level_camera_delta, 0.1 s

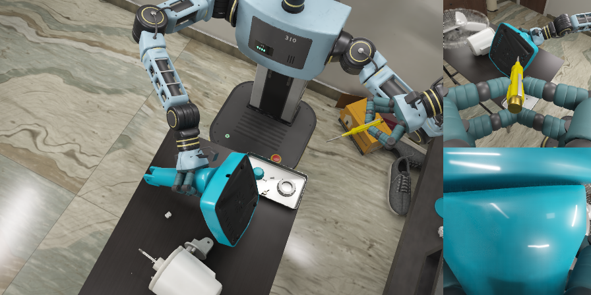R -8 1044 400, 20 53 -82, -63 -57 -53, 17, tips 19 -18 109, 19 15 109, -19 12 106, -19 -9 106. L 364 808 483, -86 48 -20, -26 -6 96, 6, tips 19 10 107, 19 -12 107, -19 -5 108, -19 5 108. Camera 1157, 4 88 47, 100 -5 0

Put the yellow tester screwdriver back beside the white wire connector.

R530499505500522498486t500510493i500486489m500488488r500513487 L500500500500500500494t500487490i497519482m500520480r500480480
